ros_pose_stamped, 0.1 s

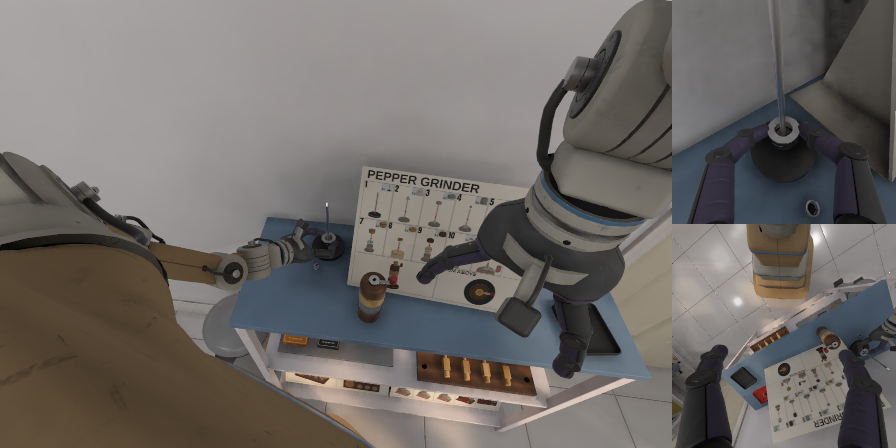R 283 30 406, 0 0 -100, 0 100 0, 126, tips 0 -74 146, 0 74 147. L 452 416 45, 88 -7 -46, -8 -100 0, 31, tips 0 24 146, 0 -24 146. Base. Head 41 49. Camera 74 55 712, 49 43 -76, 66 -75 0
right_pose: {position: {x: 0.2828, y: 0.0297, z: 0.4060}, orientation: {x: 0.000, y: -1.000, z: 0.001, w: 0.001}}
right_gripper: {position: 0.1261}
right_thumb: {thumb_x: 0.0000, thumb_y: -0.0744, thumb_z: 0.1461}
right_index: {index_x: 0.0000, index_y: 0.0736, index_z: 0.1467}
left_pose: {position: {x: 0.4517, y: 0.4156, z: 0.0448}, orientation: {x: 0.854, y: -0.033, z: 0.518, w: 0.023}}
left_gripper: {position: 0.0309}
left_thumb: {thumb_x: 0.0000, thumb_y: 0.0238, thumb_z: 0.1456}
left_index: {index_x: 0.0000, index_y: -0.0238, index_z: 0.1462}
base: {forward: 0.0000, left: 0.0000, turn_left: 0.000}
head: {pan: 0.718, tilt: 0.856}

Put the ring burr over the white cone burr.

right_pose: {position: {x: 0.2826, y: 0.0298, z: 0.4061}, orientation: {x: 0.000, y: -1.000, z: 0.001, w: 0.001}}
left_pose: {position: {x: 0.4506, y: 0.4161, z: 0.0357}, orientation: {x: 0.855, y: -0.032, z: 0.517, w: 0.021}}
left_gripper: {position: 0.0160}
left_thumb: {thumb_x: 0.0000, thumb_y: 0.0120, thumb_z: 0.1422}
left_index: {index_x: 0.0000, index_y: -0.0068, index_z: 0.1402}
base: {forward: -0.0001, left: 0.0001, turn_left: 0.000}
